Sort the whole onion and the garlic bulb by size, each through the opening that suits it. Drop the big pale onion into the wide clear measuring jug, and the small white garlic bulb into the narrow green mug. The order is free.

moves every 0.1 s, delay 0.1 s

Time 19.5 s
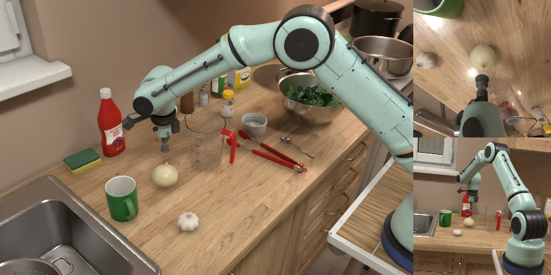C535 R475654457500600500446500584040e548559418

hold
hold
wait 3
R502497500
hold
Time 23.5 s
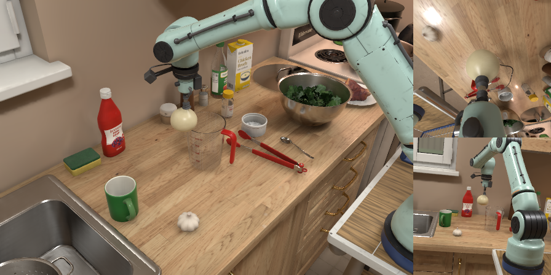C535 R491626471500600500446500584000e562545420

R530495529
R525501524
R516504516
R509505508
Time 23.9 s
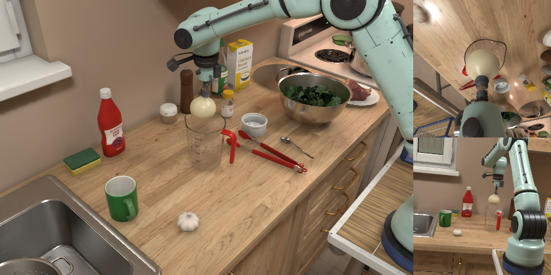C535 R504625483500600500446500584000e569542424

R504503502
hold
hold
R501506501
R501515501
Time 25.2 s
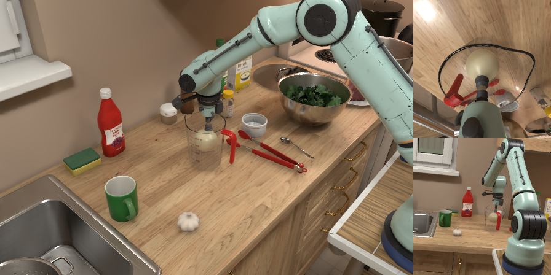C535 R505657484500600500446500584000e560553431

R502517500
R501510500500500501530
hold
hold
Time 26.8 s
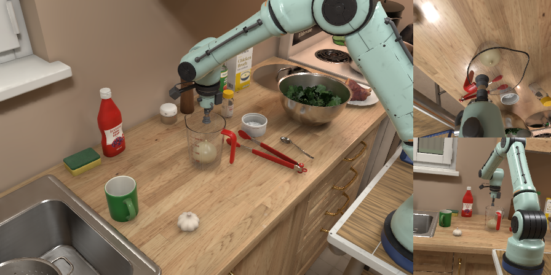C535 R503642474499600500446500584040e566544423

R494502446
R494507446
R494510447
R495513448
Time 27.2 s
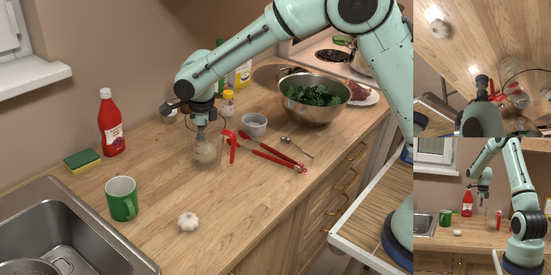C535 R499642450500600500446500584040e566539411

R495516449
R495519450
R495522454
R496523463
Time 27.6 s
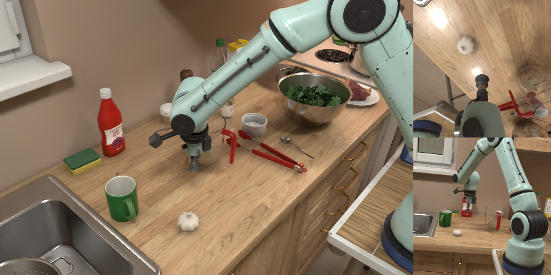C535 R495650428500600500446500584040e562540401

R498523473
R500518485
R501512495
R501506500
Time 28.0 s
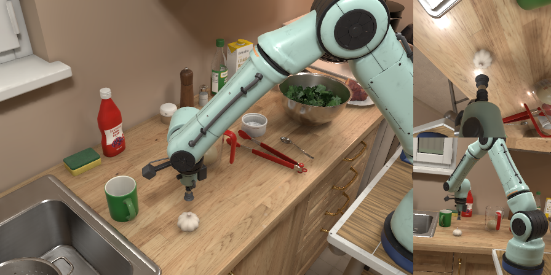C535 R493660415500600500446500584040e557544395

hold
hold
hold
R502504500
R502511500
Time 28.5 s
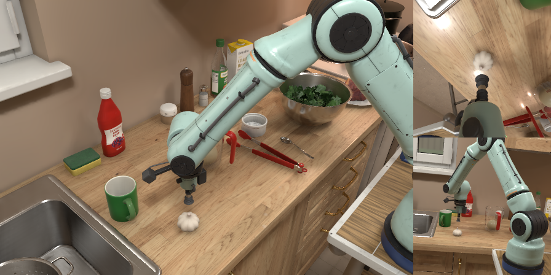C535 R493662415500600500446500584040e556545395

R502519499
R502522499
R501519500
R501513501
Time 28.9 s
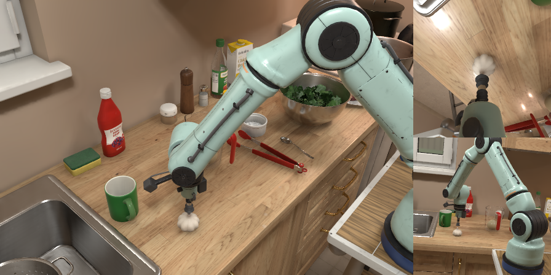C535 R493670415500600500446500584040e552549395

R502509500
R502506500
hold
hold
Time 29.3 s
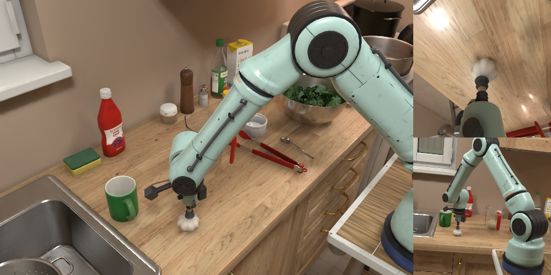C535 R493675415500600500446500584040e549551395

R501500500500500500460
hold
hold
hold
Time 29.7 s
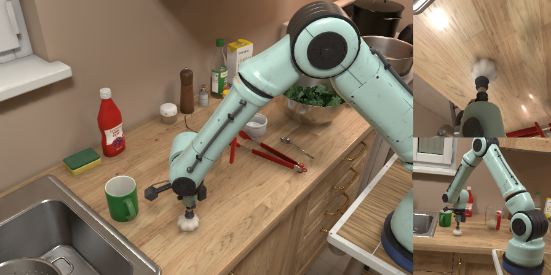C535 R493675415500600500446500584040e549552395

hold
hold
hold
hold
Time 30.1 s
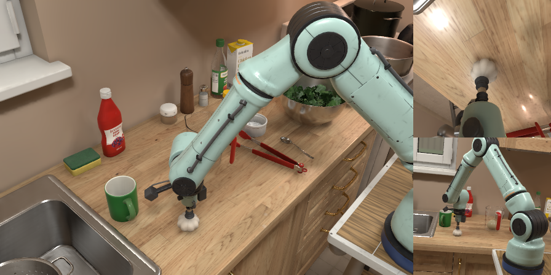C535 R493675415500600500446500584000e549552395

R501491501
R500481501
R493468502
R484459503
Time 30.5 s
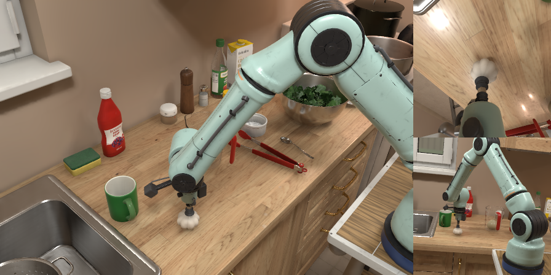C535 R493671415500600500446500584000e551550395

R474458506
R465463509
R458470510
R455476511
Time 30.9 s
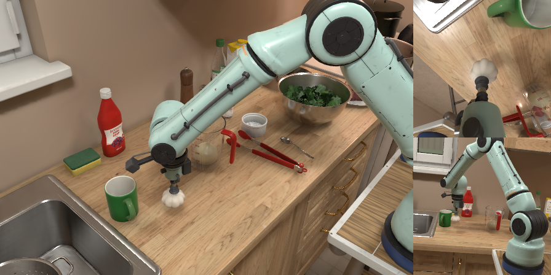C535 R482654418500600500446500584000e553547397

R453481511
R454485511
R459491510
R467496508
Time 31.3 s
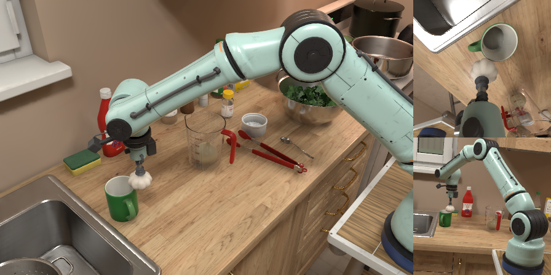C535 R461646423500600500446500584000e544558401

R478500505
R489502503
R496502501
hold
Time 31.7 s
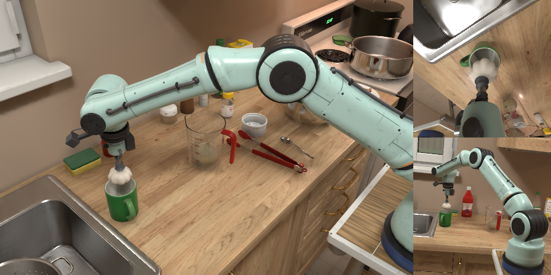C535 R451646426500600500446500584000e537568403

hold
hold
R502505500
R502513500
R501523500
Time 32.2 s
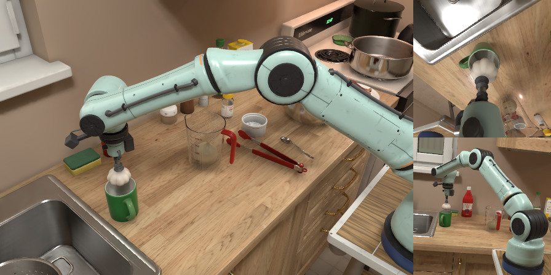C535 R450647426500600500446500584000e537569403

R501530500
R501533500
R501532500
R502529500
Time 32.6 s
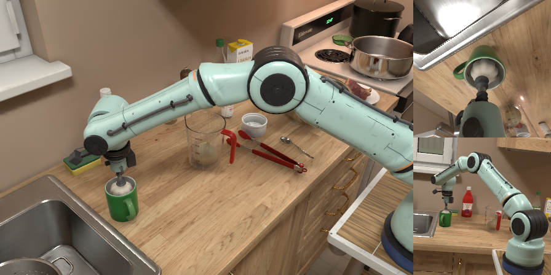C535 R450660426500600500446500584000e534574403

R502523500
R501516500
R501509500500500500530
hold
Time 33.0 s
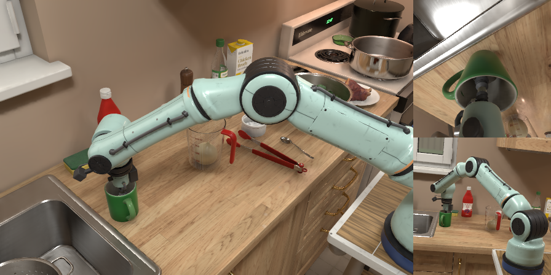C535 R450671426500600500446500584000e531579403

hold
hold
R502499500
hold
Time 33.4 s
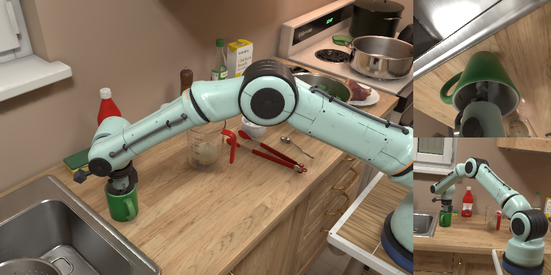C535 R450672426500600500446500584040e531580403

hold
R501492500
R501482500
R502468500
R502456500
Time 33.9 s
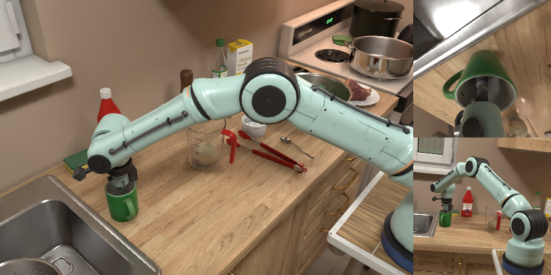C535 R450669426500600500446500584040e532578403

R504450500
R508449499
R516450497e520468501
R523453496
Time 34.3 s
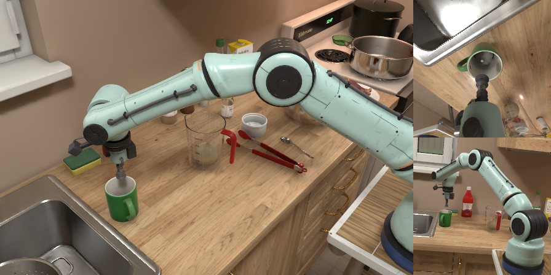C535 R452649426500600500446500584040e538567402

R529458496
R533464494
R532472494
R528479495
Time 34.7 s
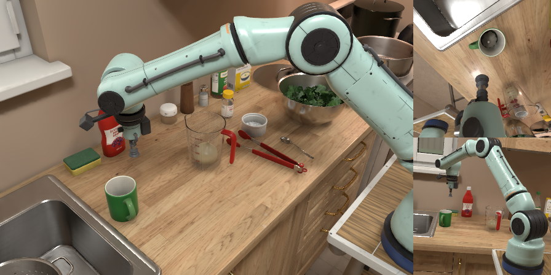C535 R463631423500600500446500584040e550551401

R521487497
R513492498
R506496499
R503497500
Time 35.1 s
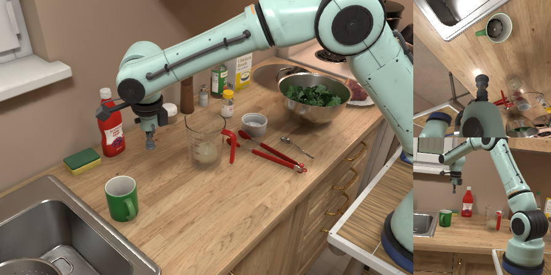C535 R472625422500600500446500584040e558543399

hold
hold
hold
hold
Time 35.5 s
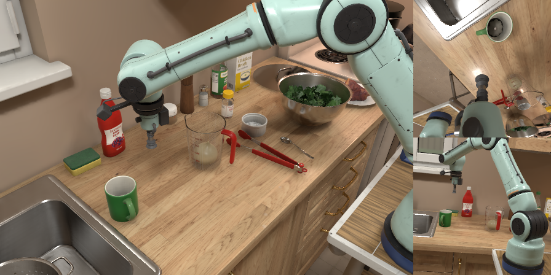C535 R472625422500600500446500584040e558543399

hold
hold
hold
hold
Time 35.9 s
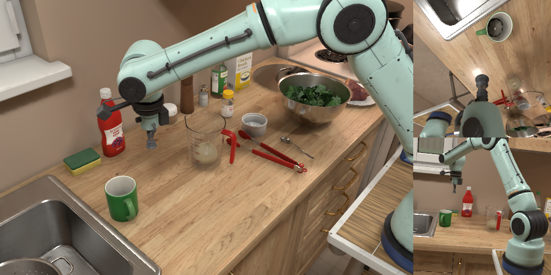C535 R472625421500600500446500584040e558543399

done
